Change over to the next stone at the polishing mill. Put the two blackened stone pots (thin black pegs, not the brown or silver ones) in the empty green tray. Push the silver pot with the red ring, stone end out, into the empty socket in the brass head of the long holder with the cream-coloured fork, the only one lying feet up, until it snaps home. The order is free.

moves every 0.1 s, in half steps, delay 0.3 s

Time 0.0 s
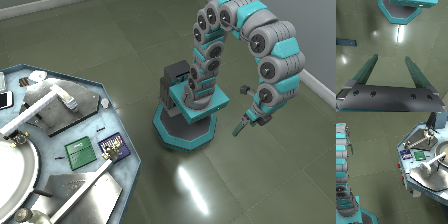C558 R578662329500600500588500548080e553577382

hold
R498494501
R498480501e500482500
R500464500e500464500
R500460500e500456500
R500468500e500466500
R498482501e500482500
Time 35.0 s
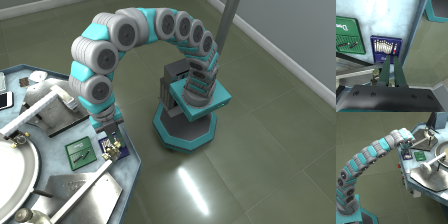C558 R465648305515595473588500548010e493580370

R494498502
R494498500
R496498500
R500500500
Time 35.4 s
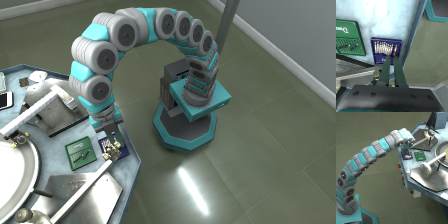C558 R464648305515595473588499547010e492581370

R506500500
R509498501
R510498503
hold
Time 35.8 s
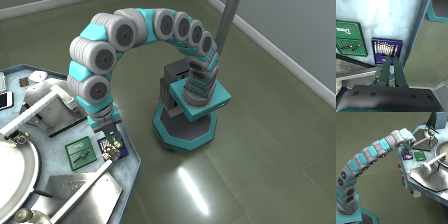C558 R463648305515595473588499547010e492581370

hold
hold
hold
hold
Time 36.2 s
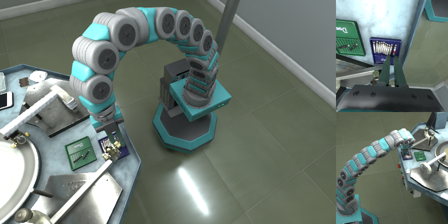C558 R464648305515595473588500547010e493580371

hold
R501498502
R499498503
R497498503
R496498501
R494498500
R494498500
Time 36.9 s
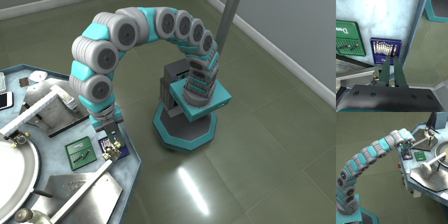C558 R464648306515595473588500547010e493580371

hold
hold
hold
hold
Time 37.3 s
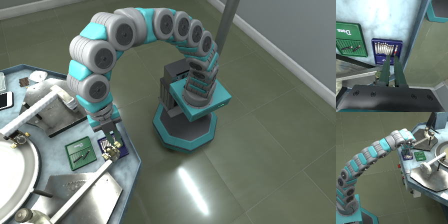C558 R463648306515595473588500547010e492581370

R503500501501482502500
R504500500501468502500
R502500499500470500500
R500500500499476498500
R498500501500486500500
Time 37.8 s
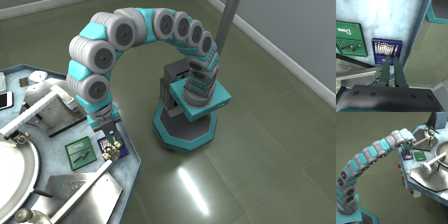C558 R463648306517595474584500555010e491582369

R498498501
hold
hold
R502498499500506500500
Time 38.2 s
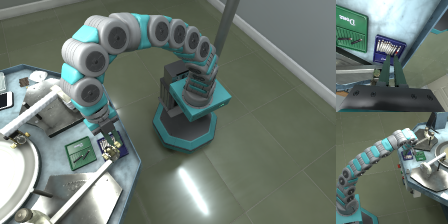C558 R462648306520595477575500566010e489583366

R502498499500512500500
R504498500500520500500
R506498504500524500500
R506498504500524500500
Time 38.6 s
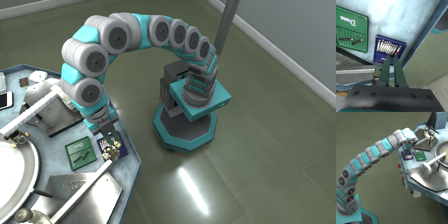C558 R462648305519595476578500563010e489583367

R505500502500522500500
R503500503500514500500
hold
hold
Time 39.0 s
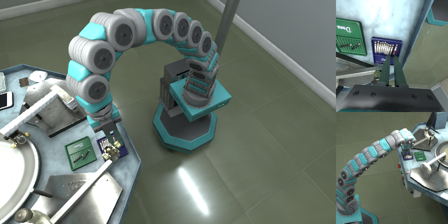C558 R463648306516595474586500550010e491581370

R502498499
hold
hold
hold
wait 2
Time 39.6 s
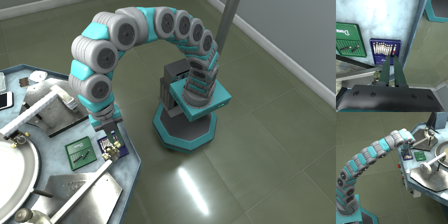C558 R463648306515595473588500547010e492581371

R503498501
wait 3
R500498500498504501500
R501498502498508501500
R501498504500518500500
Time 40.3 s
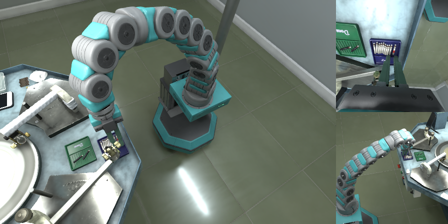C558 R464648306515595473588500547010e493580371

R499500503500526500500
R500500504500530500500
R498498505500528500500
R497498503500518500500
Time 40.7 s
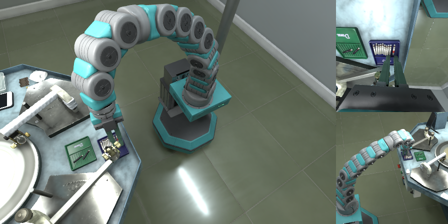C558 R463648307511595471594500535010e494579374

R501500502500508500500
hold
hold
hold
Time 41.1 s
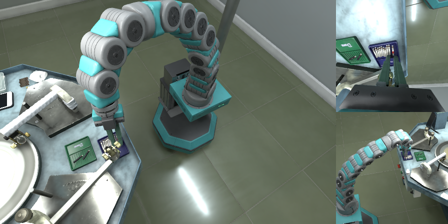C558 R462648307506595469598500521010e496578376

R500494504502500516500e537482501
R498490507502498535500
R497486510501496553500
R496490512501496561500
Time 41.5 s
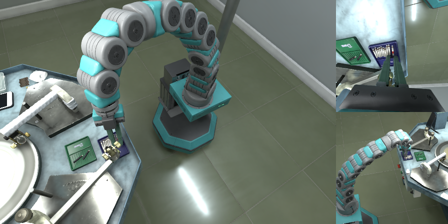C558 R462648307502595470598504521010e499577376

R495490515501496566500
R495492515504496567500
R496492512501496561500
R498496511502498551500
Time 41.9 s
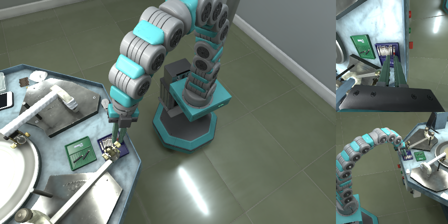C558 R461646310463588471586544525010e524572377

R497500510501500532500
R499506503500500513500
R498508501
R499504498
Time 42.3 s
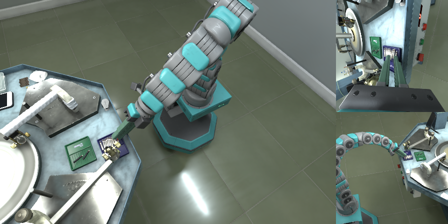C558 R461645312433569472564572527010e548577373

R499502496
R496500495
R495500493
R496498495
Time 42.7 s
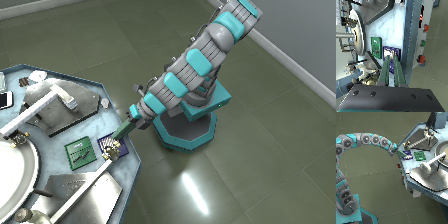C558 R460646312433569472563573527010e548578372

R499500496
R499500498499498498500
R503496497501496485500
R507494495503494467500
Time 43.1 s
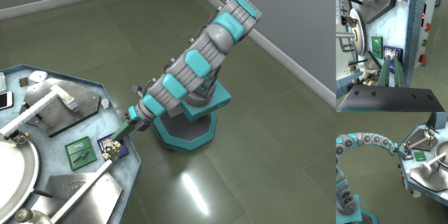C558 R460646311433569472563573527010e547578371

R507496489503490452500
R508502486506488442500
R508504486507488438500
R511508490506488436500
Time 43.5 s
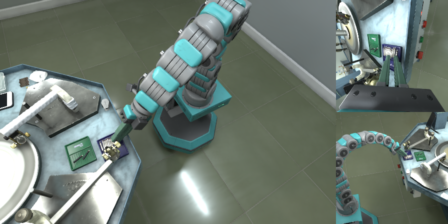C558 R461646310446579470573561530010e539574375

R512506491505488438500
R512504491505488445500
R509502495504492464500
R505500496501496485500
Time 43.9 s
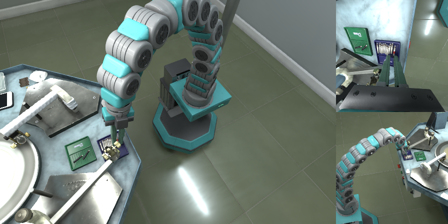C558 R463647307496596471590516541010e502576376

R506498498500498496500
hold
R502498499
hold
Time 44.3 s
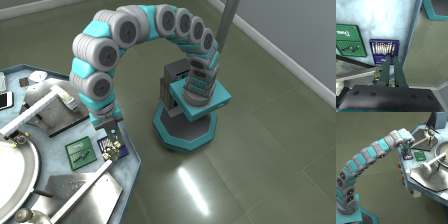C558 R464647306514595473590499544010e493580372

hold
hold
R499498498
R498498494
R499502496
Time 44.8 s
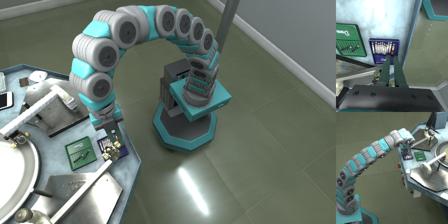C558 R464647306514595473590500544010e493580372

R500504500
R501502504
R501500504
hold
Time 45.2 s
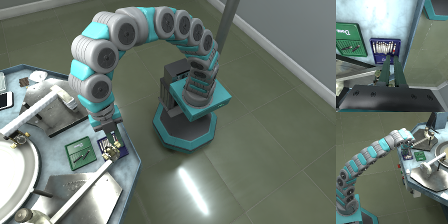C558 R463648306514595473590500544010e492581371

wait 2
R501500502
R500500504
R498500505
R500500504
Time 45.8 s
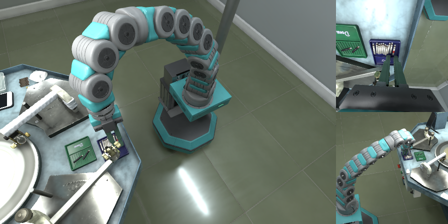C558 R463648306514595473590500544010e492581372

R501500504
hold
hold
hold
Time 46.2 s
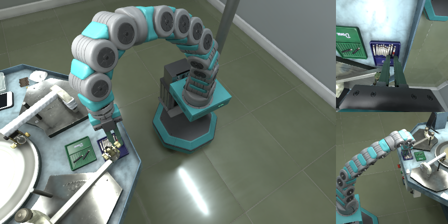C558 R463649307514595473590500544010e492581373

R501500502
hold
R499500503
R499500503500500500490
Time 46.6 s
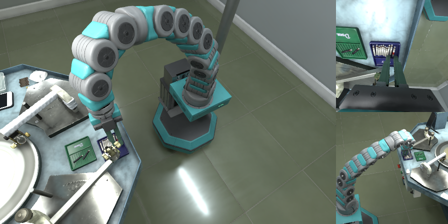C558 R463649307514595473590500544010e492581373

hold
hold
hold
hold
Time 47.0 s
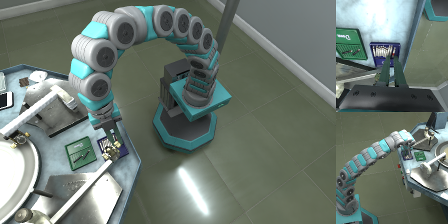C558 R462649308514595473590499544010e492581373

hold
R503496501
R503490503
R503482503
R501482504
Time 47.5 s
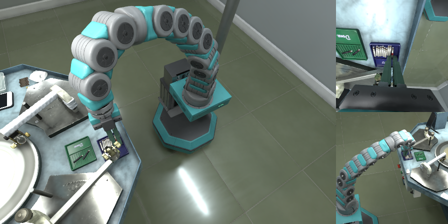C558 R462649308514595473590499544004e492581373

R500488504
hold
hold
R503498501
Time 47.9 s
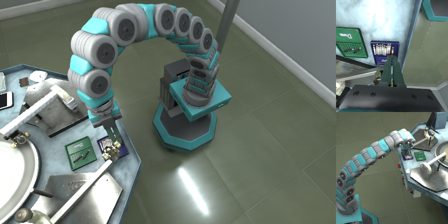C558 R463646308514595473590500544004e492580373

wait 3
R489498517
R476498534
R463498550
R459500556
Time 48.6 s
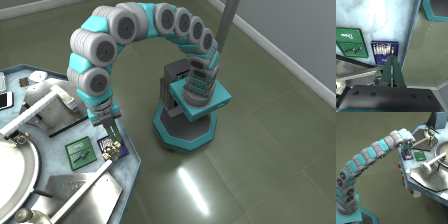C558 R462646309514595473590500544004e492580374

R468510542
R483520523
R495522508
R499516503501500502510
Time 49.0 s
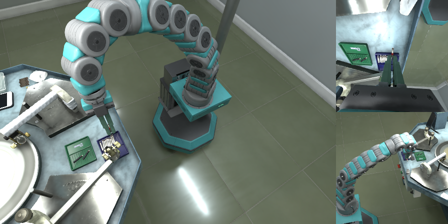C558 R454646319514595472590500544004e488581381

R503508501
R503502501500500500500
hold
hold
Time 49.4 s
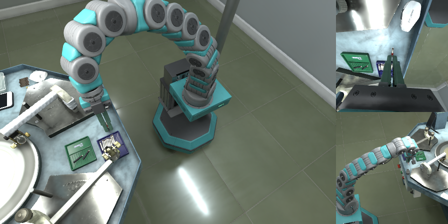C558 R453650321514595473590500544004e487582382

hold
hold
hold
R501492502503524501500
R499486503504550500500
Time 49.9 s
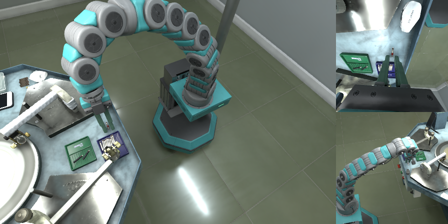C558 R453650321514595472590500544014e487582382

R500488504507572502500e544472503
R496494508509588501500e555470492
R497498510509596501500
R497498510508596499500
